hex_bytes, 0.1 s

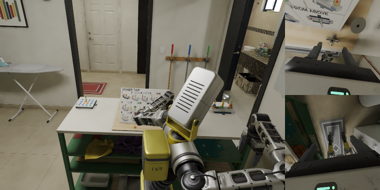R 549 665 702, 0 100 0, 6 0 -100, 110. L 224 826 1257, 0 100 1, 99 0 -11, 66. Base. Camera 927, 1 44 90, 100 -3 0

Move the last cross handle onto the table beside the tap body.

800800800800800800000800800800800800800663800800800
